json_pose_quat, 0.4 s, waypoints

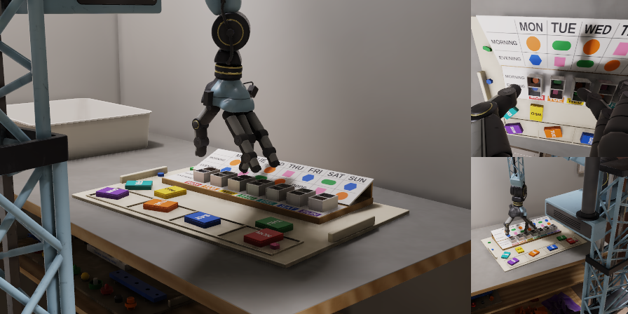R 616 133 884, 1 10 -99, -8 -99 -11, 110, tips 0 -68 176, 30 124 157, 0 65 178, -30 124 157. Camera -504 -773 1199, 77 60 -22, 61 -79 0
{"arm": {"position": [0.616, 0.133, 0.884], "rotation": [0.053, -0.998, 0.043, -0.004], "gripper": 0.110, "thumb": [0.000, -0.068, 0.176], "index": [0.030, 0.124, 0.157], "middle": [0.000, 0.065, 0.178], "ring": [-0.030, 0.124, 0.157]}}

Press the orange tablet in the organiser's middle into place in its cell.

{"arm": {"rotation": [0.053, -0.998, 0.042, -0.004], "gripper": 0.120, "thumb": [0.000, -0.072, 0.175], "middle": [0.000, 0.071, 0.178]}}
